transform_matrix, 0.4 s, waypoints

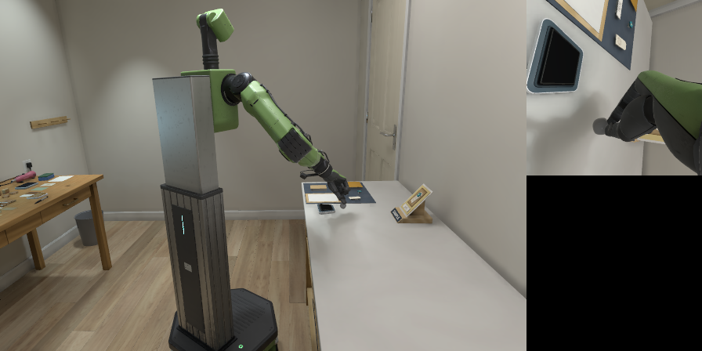R 308 -465 70, -14 -58 -81, 99 -1 -16, 0, tips 14 37 125, 17 50 125, 6 45 65, -10 42 57. Base. Camera -898 -1046 561, 74 62 -27, 63 -77 -4
matrix: -0.087 0.986 -0.140 0.308 0.817 -0.010 -0.576 -0.465 -0.570 -0.164 -0.805 0.070; gripper: 0.000; thumb: 0.014 0.037 0.125; index: 0.017 0.050 0.125; middle: 0.006 0.045 0.065; ring: -0.010 0.042 0.057
base: 0.000 0.000 0.000

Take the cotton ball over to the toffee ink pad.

matrix: -0.184 0.983 0.007 0.332 0.853 0.163 -0.496 -0.385 -0.488 -0.086 -0.868 0.068; thumb: 0.016 0.048 0.122; index: 0.018 0.042 0.122; ring: -0.010 0.041 0.058
